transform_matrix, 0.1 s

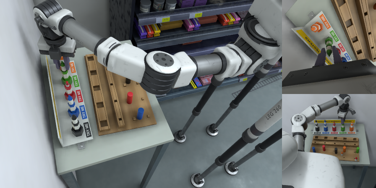R 835 -205 116, 0 1 -100, -95 32 0, 22. Base. Camera 787 392 776, -25 -52 -82, -95 28 11
matrix: -0.322 -0.947 -0.002 0.835 -0.947 0.322 0.009 -0.205 -0.008 0.005 -1.000 0.116; gripper: 0.022
base: 0.000 0.000 0.000

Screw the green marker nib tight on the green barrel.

matrix: 0.126 -0.992 -0.006 0.835 -0.992 -0.126 0.007 -0.205 -0.007 0.005 -1.000 0.116
